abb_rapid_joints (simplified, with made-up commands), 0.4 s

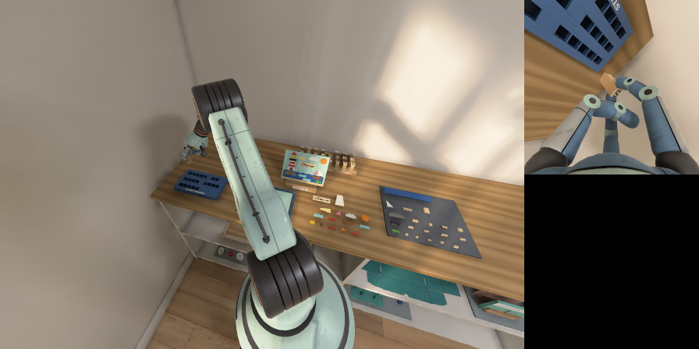R joints 50 49 74 45 52 -95, 514 -431 139, 50 18 -85, 81 23 53, 26, tips 0 28 102, 16 7 150, -16 8 150. Torso joints 314. Base. Head -73 46. Camera -8 133 728, 20 -67 -72, -96 -28 0
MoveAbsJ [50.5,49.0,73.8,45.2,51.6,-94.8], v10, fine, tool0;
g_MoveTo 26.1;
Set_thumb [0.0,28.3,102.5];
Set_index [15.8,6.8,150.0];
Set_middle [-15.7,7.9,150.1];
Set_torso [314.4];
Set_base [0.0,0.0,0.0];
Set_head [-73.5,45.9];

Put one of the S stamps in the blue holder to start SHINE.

MoveAbsJ [49.5,50.4,71.5,47.2,51.0,-97.7], v50, fine, tool0;
g_MoveTo 11.4;
Set_thumb [0.0,28.4,101.7];
Set_index [11.7,6.4,148.8];
Set_middle [-11.3,6.9,148.7];
Set_base [-0.1,0.0,0.0];
Set_head [-73.4,45.8];
